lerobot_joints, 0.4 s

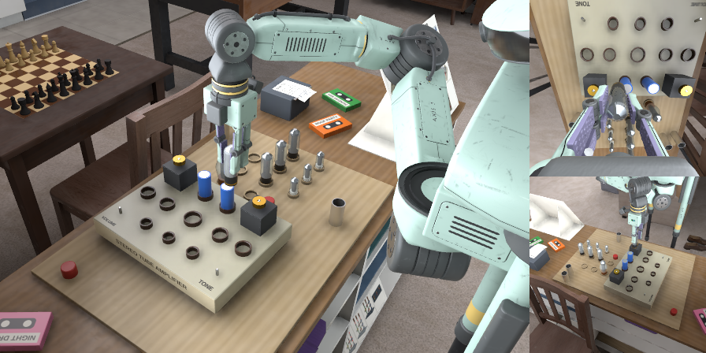R joints 67 114 -68 114 120 -99 -33, 619 -21 223, 0 -1 -100, 100 -7 0, 28. Torso joints 603. Base. Camera 170 595 785, 40 -67 -62, -84 -54 4
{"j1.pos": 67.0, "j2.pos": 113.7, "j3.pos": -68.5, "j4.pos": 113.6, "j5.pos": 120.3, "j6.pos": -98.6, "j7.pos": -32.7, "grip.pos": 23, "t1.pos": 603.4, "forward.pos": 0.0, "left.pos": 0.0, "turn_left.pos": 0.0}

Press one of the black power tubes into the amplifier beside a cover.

{"j1.pos": 59.5, "j2.pos": 110.3, "j3.pos": -71.3, "j4.pos": 120.3, "j5.pos": 116.9, "j6.pos": -94.9, "j7.pos": -20.9, "grip.pos": 15, "t1.pos": 603.7, "forward.pos": -0.2, "left.pos": -0.1, "turn_left.pos": 0.0}
